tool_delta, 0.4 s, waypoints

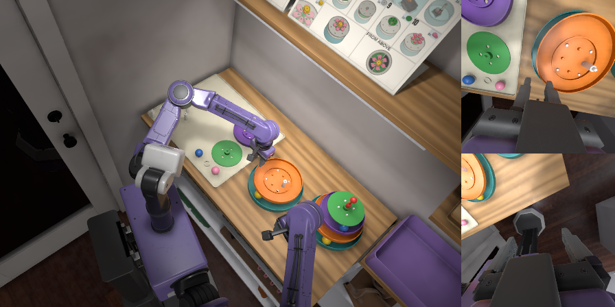R 255 1001 315, 0 100 0, 43 0 -90, 94. L 218 1202 728, 1 100 0, 68 -1 -73, 31. Base. Camera 1367, 7 84 53, 100 -8 0

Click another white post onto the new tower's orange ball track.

R500500500 L448345506501500493500 B500500500
